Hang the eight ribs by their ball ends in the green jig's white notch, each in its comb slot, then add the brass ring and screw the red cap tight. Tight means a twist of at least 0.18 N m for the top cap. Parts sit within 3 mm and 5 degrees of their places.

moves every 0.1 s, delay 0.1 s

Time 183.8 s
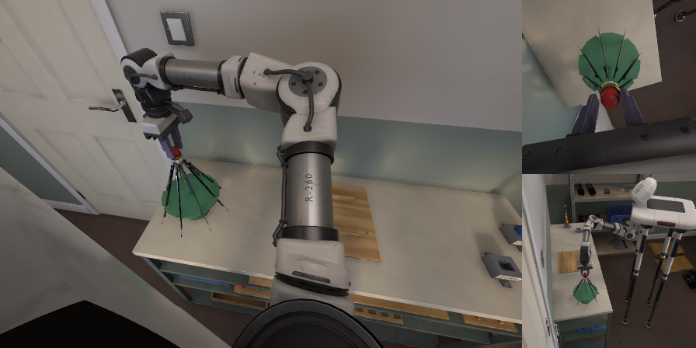C547 R433606363499600499475499403034e515545323 E530547

R500501499500455500500
R500501499500444500500
R500500500500443500500
R500500500500443500500
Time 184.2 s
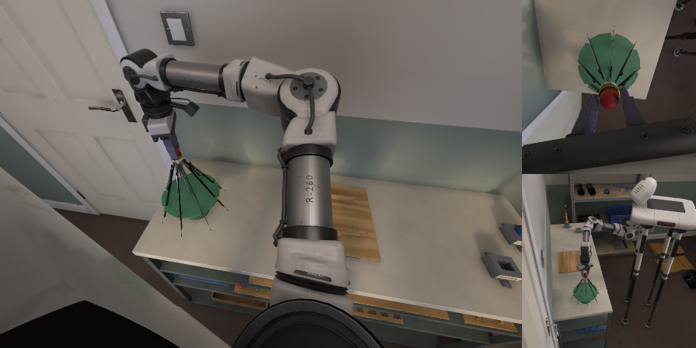C547 R433606363500600499529500404034e516548325 E530547

R500500500500442500500
R500500500499442500500
R500500501500443500500
R500500500500443500500
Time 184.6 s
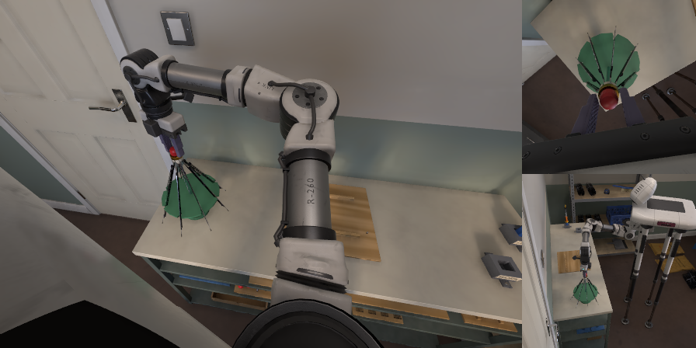C547 R433606363500600499591500458034e516552326 E530547

R500500500500442500500
R499500500500442501500
R500500500500442500500
R500500500500442500500
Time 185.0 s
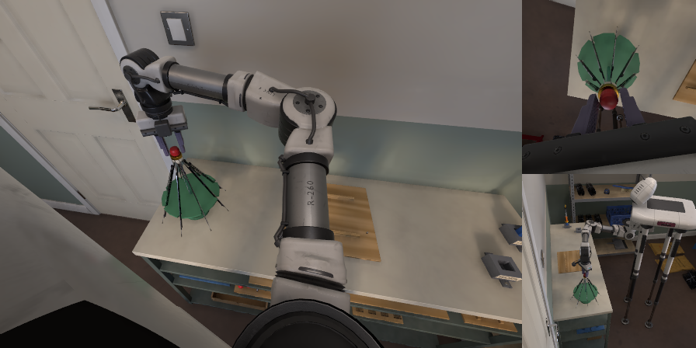C547 R433606363500600499592501540034e516556327 E530547

R500500499499443500500
R500500500499443500500
R500500500500442501500
R500500500500442501500
